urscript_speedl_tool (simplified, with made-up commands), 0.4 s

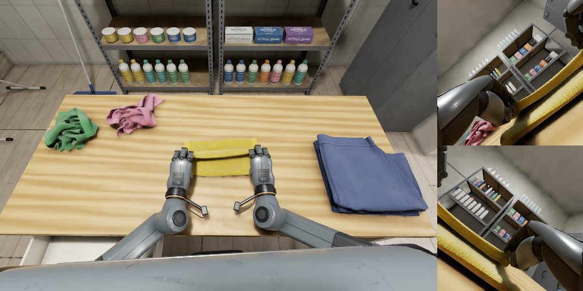R 122 640 360, 0 59 81, -5 -81 58, 0, tips 18 47 121, 24 55 124, 6 60 125, -13 52 121. L -106 644 348, 0 61 79, -6 79 -61, 0, tips 19 -45 120, 25 -62 125, 6 -63 125, -13 -54 121. Base. Head -3 58. Camera 1486, 0 85 53, 100 0 0

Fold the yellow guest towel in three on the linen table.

right: speedl(in_tool([0.000, 0.006, -0.004, -0.01, 0.00, 0.00]), a=5)
right: rq_move(255)
right: set_thumb([0.000, 0.000, 0.000])
right: set_index([-0.001, -0.002, 0.000])
right: set_middle([0.000, -0.002, -0.001])
right: set_ring([0.000, -0.002, 0.000])
left: speedl(in_tool([0.002, -0.003, -0.002, 0.00, 0.00, 0.00]), a=5)
left: rq_move(254)
left: set_thumb([0.000, 0.000, 0.000])
left: set_index([0.000, 0.000, 0.000])
left: set_middle([0.000, 0.000, 0.000])
left: set_ring([0.000, 0.000, 0.000])
set_base([0.000, 0.000, -0.003])
set_head([0.00, 0.00])
